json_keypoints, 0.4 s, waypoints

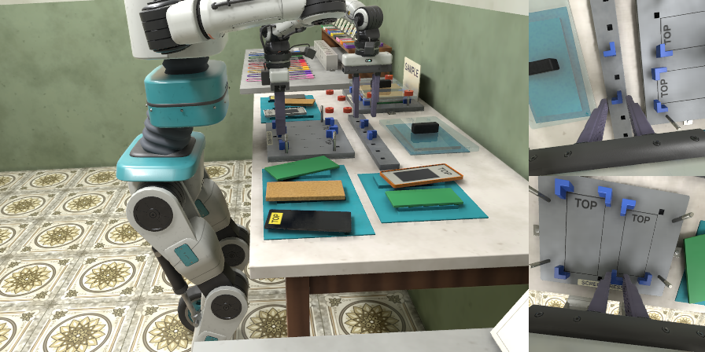R 276 -9 48, 0 0 -100, 2 -100 0, 23. L 521 82 54, 0 0 -100, -100 -1 0, 38. Base. Camera 247 -1225 437, -2 92 -40, 100 0 -5
{"right": {"points": [275.7, -9.2, 168.4, 275.9, 12.4, 48.3, 276.5, -31.0, 48.4]}, "left": {"points": [520.9, 82.4, 174.4, 491.9, 81.8, 54.3, 550.4, 82.6, 54.4]}, "base": [0.0, 0.0, 0.000]}

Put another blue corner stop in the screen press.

{"right": {"points": [276.8, -8.9, 157.0, 276.7, 9.5, 37.0, 277.3, -28.1, 37.1]}, "left": {"points": [521.0, 82.0, 158.7, 491.9, 81.4, 38.7, 550.4, 82.2, 38.7]}, "base": [0.1, -0.1, 0.000]}
